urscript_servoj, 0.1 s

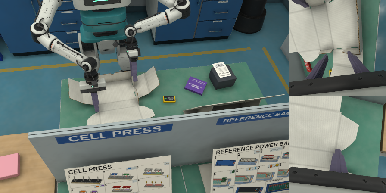R joints 84 20 -99 72 69 -65 57, 638 -109 65, 38 0 -93, 3 -100 1, 0. L joints 92 35 -106 119 56 -76 2, 482 119 106, 46 1 -89, -89 -1 -46, 73. Torso joints 397. Base. Camera 1465 -45 1272, -58 14 -81, 19 98 3
servoj([1.4640, 0.3529, -1.7226, 1.2551, 1.1986, -1.1353, 0.9936]) # right
rq_move(255) # right
servoj([1.6129, 0.6192, -1.8484, 2.0805, 0.9802, -1.3190, 0.0347]) # left
rq_move(110) # left
set_torso([0.397])
set_base([0.000, 0.000, 0.0000])

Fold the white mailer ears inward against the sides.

servoj([1.4825, 0.4415, -1.7811, 1.4944, 0.9905, -1.0929, 1.2324]) # right
servoj([1.6082, 0.6132, -1.8766, 2.0769, 0.9543, -1.3005, 0.0585]) # left
rq_move(107) # left
set_base([0.000, 0.000, 0.0002])
